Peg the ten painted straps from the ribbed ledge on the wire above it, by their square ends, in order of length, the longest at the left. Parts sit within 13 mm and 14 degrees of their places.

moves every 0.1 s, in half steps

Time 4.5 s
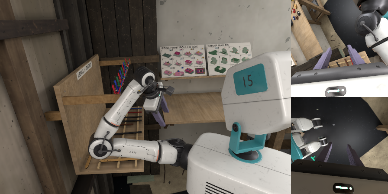C524 R630672440500600500581500558058e682607388 L518608438531587539469548418064e453608393

B500500465
L498500499 B500500476
B500500487
R498500501 L498500499 B502500498
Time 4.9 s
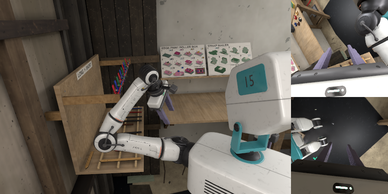C524 R635672436500600500585500553058e684607379 L522608441533587537464548420064e456608402

B507500507
L500500500 B515500515
B524500522
B531501528
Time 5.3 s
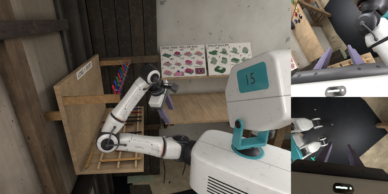C524 R636672445500600500582500557058e687606388 L523608444531587539468548418064e458609402

L499500502 B538502535
R499500502 B545502541
R499500502500498500500 B551502547
B556502551
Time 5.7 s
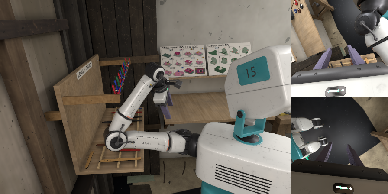C524 R636671471500600500573500568058e693606419 L524608454526587543479548415064e465609404

R499502502 B560503555
B564504559
B566504562
B568504564
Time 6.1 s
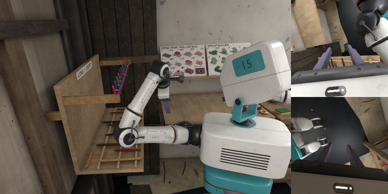C524 R630672505500600500560500580058e696607464 L523608469517587547495548412064e474609408

B569504564
B570504564
B569504564
B567504562
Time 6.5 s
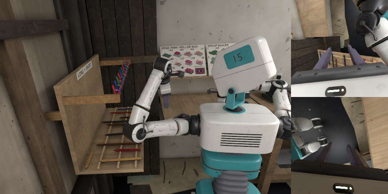C524 R617672541500600500543500591058e691607513 L520608484508587549513548413064e484609414

B564504559
B560503556
B556503553
B551502548
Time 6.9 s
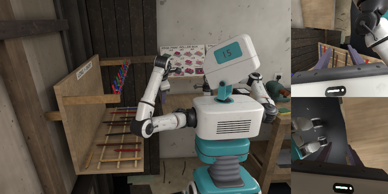C524 R601672568500600500527500596058e677607554 L515608495499587550527548417064e491609421

B545502542
B539501535
R501498498 B532501529
B524501523
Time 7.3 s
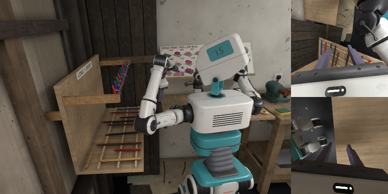C524 R589672584500600500516500599058e665607580 L510608503494587549536548420064e495609427

B516500516
L501500498 B509500508
R502500499 B503500503
B500500505
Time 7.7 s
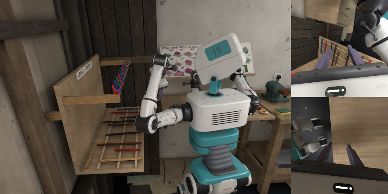C524 R586672587500600500514500599058e661607587 L509608504493587549538548421064e495608428

B499500512
B500500519
B500500526
L500500500 B500500532
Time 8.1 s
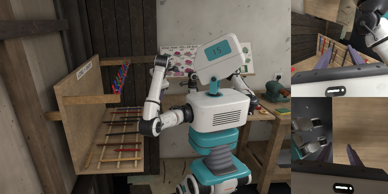C524 R579672585500600500508500600058e656607590 L509608497490587549543548423064e499608422

B500500538
B501500543
R498500499 B501500549
L500500500 B500500554
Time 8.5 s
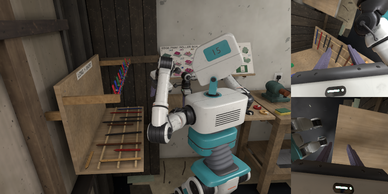C524 R566672582500600500494500600058e642607596 L508608485483587547553548430064e509609410

B500500559
B500500563
L500500500 B500500568
B500500571
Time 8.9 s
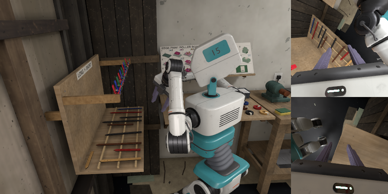C524 R548672573500600500474500597058e620607603 L511608467474587543566548442064e525609394

B500500574
B500500577
B500500580
L501500498 B500500581
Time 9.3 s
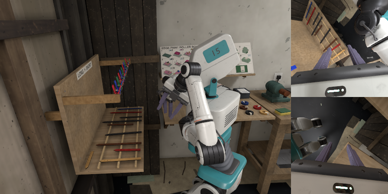C524 R529672559500600500452500587058e593607604 L519608446465587535578548459064e550609379

B500500582
B500500583
B499500583
B499500583
